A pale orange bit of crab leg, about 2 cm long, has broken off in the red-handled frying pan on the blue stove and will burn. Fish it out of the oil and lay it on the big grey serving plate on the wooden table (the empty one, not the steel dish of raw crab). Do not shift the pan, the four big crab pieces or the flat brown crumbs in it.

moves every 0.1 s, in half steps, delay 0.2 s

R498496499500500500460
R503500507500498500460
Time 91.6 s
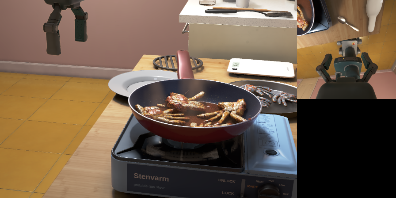C522 R473546407500600500468500405070

R510504521500496500460
R522512542502494501460
R535518558502494501500
R543522571500494500500
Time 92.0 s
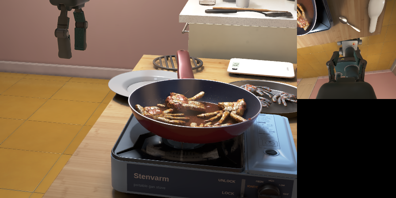C522 R476548412500600500471500404020

R543524579500494500500
R545526582502494501500
R546528581502494501500
R547530579502494501500
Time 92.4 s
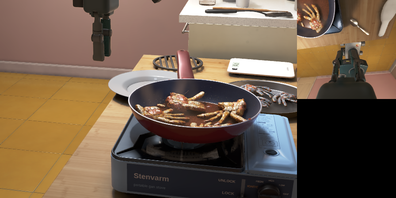C522 R486554429499600500475500403018

R544532580502494501500
R543534579502494501500
R544534577500494500500
R545538575500494500500
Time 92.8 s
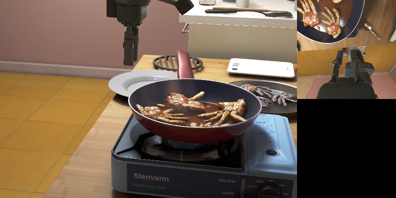C522 R496562447497600500480500402018

R542542576502494501500
R536546567503494500500
R530548555503494500500
R520544538502494501500
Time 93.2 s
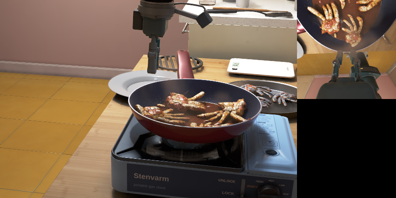C522 R506571463496600500484500401018

R510536521500494500500
R503522507500494500500
hold
hold
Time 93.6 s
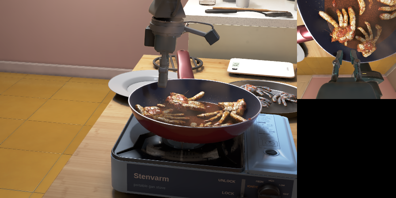C522 R510580469495600500489500401018

hold
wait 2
R495494497
R495492497
hold
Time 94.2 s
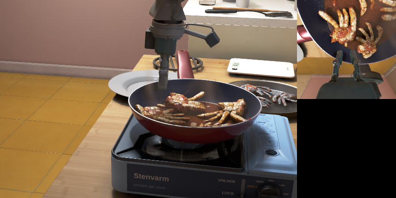C522 R509580469495600500489500401018

hold
hold
R497512500
R496528502503502500500
R495538504
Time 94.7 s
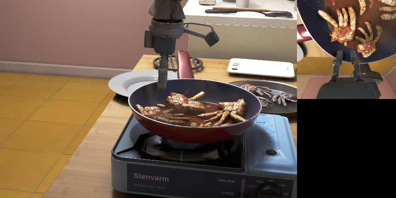C522 R509580469495600500489500401018

R496536502
R496528499
R495520497
R498516486500500500500
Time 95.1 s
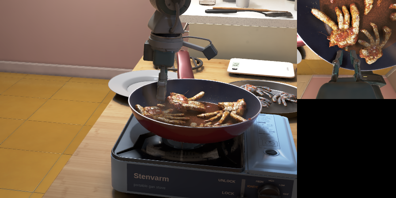C522 R509588470495600501488501401018

R497514476
R497506481
R496500492
hold
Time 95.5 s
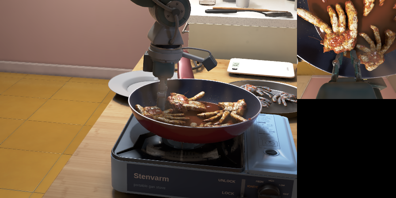C522 R509592467495600501488501401019

hold
hold
R498498499500500500489
hold
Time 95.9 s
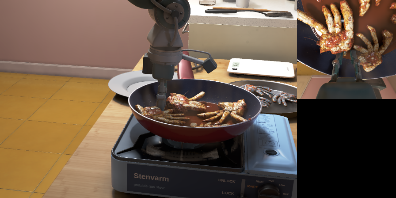C522 R509592466495600501488501401019

hold
hold
hold
hold
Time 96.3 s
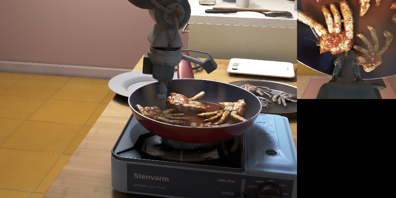C522 R509592466495600501488501401011

R498490499500500500490
R498478499
R498462499
R498448499
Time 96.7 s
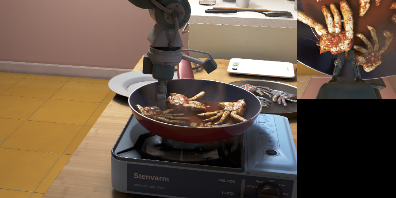C522 R509591466495600501488501401010

R498442499500500500504
R498442499
R498456499
R497478498
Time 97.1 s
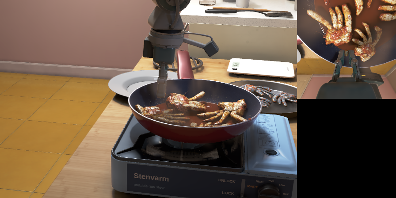C522 R509581466495600501488501401010

hold
hold
hold
hold
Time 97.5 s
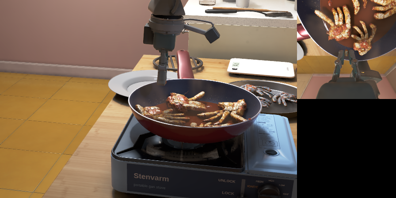C522 R509577466495600501488501401010

R498496499
hold
hold
R497492515501494498500
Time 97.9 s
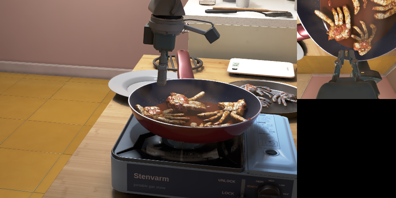C522 R509577466495600501488501401010

R495486535501488496500
R492480560502486494500
R490480581503486495500
R488486594503486495500
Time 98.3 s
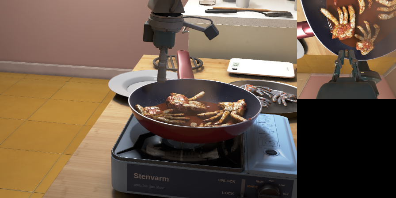C522 R509576470496600501493501400010

R488494601503486495500
R487500603502486494500
R488504601502486494500
R488508601503486495500
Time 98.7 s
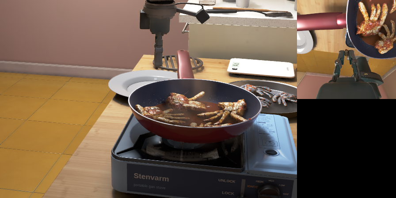C522 R507574493500600503505503400010

R488514601502486497500
R487520599502486497500
R489526597503486495500
R488530594503486495500
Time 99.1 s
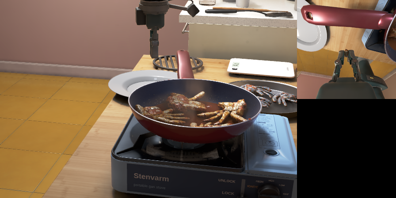C522 R505577516503600504516503401010

R488536594503486495500
R489542590502488494500
R490548588502488494500
R492554582503486495500
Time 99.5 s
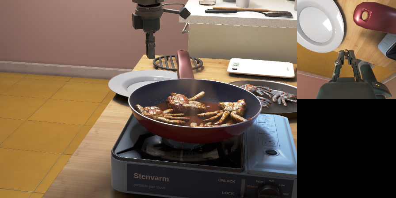C522 R503585537505600506526504404010

R491560576503486495500
R490562566503486495500
R493560556503486495500
R496560541503490495500
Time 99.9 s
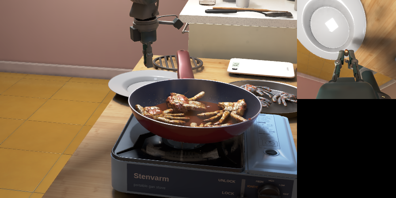C522 R501598555508599508536504407010

R497554529502494497500
R496546519501496498500
R495540511
R497530505
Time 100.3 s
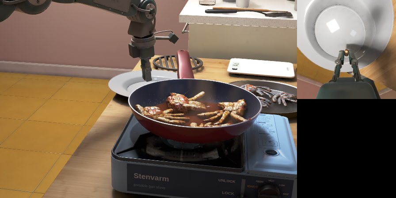C522 R501611564510599510542505410010

R497520500
R496508499
R497500498
hold
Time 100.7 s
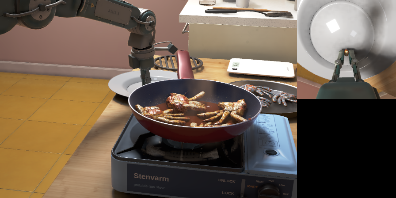C522 R500618565510599510543505410010

hold
R497496498500500500519
hold
hold
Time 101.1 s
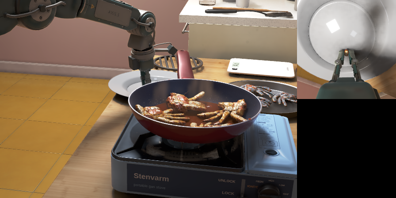C522 R500618565510599510543505410010

hold
R497494498
R495486497
R493474495
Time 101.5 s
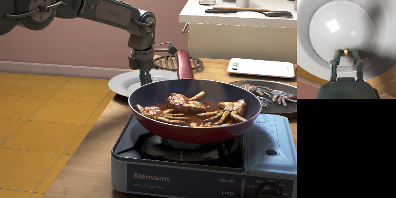C522 R500618565510599510543505410029

R493458493
R490446490
R486436485
R481432482
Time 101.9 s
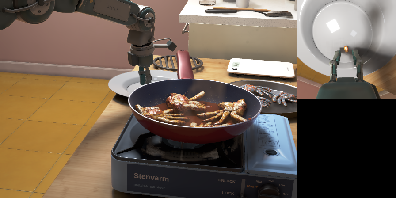C522 R500612565510599510543505410029

R483440483
R485458487
R490478490
hold
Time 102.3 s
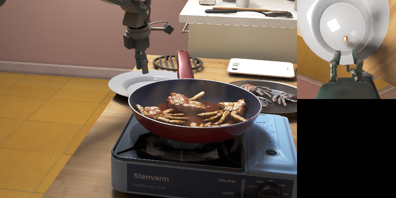C522 R497600561510599510543505410029

R498496499
hold
hold
hold
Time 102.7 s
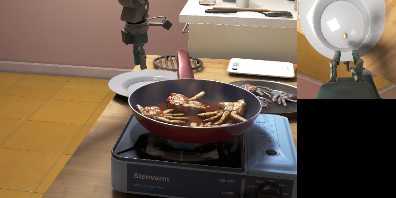C522 R496598561510599510543505410029

hold
hold
hold
hold
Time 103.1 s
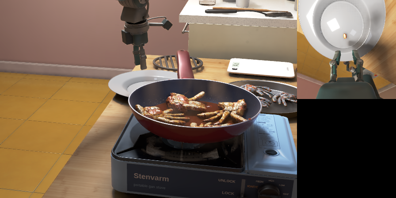C522 R496598561510599510543505410029

hold
hold
hold
hold
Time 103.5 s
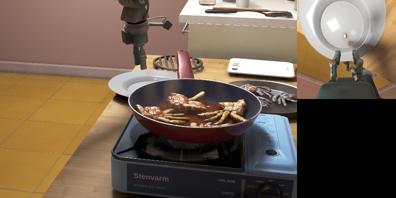C522 R496598561510599510543505410029

hold
hold
hold
hold
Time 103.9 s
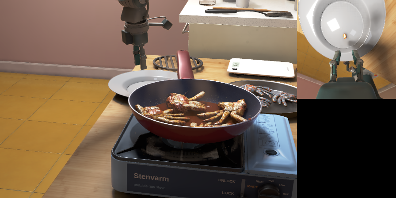C522 R496598561510599510543505410029

done
